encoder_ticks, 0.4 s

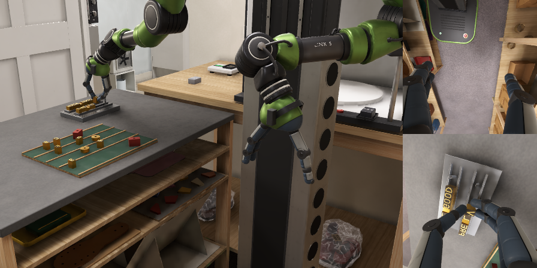R joints 101 9 67 42 -41 115, 35 -737 71, 0 -18 -98, -48 86 -16, 9, tips 0 -14 146, 12 10 146, -12 15 147. L joints -35 -32 118 -34 -109 -60, 223 189 139, 0 0 -100, 0 100 0, 126, tips 0 75 145, 12 -74 147, -12 -74 147. Torso joints 838. Base. Camera 955 643 533, -69 -63 -36, -68 74 0
3196,2153,2816,2522,1581,3358,9,0,-14,146,12,10,146,-12,15,147,1646,1688,3392,1665,811,1371,126,0,75,145,12,-74,147,-12,-74,147,838,0,0,2048

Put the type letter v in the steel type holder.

3192,2143,2810,2552,1611,3311,0,0,-10,145,12,10,146,-12,9,145,1646,1688,3392,1665,811,1371,126,0,75,145,12,-74,147,-12,-74,147,838,0,0,2048
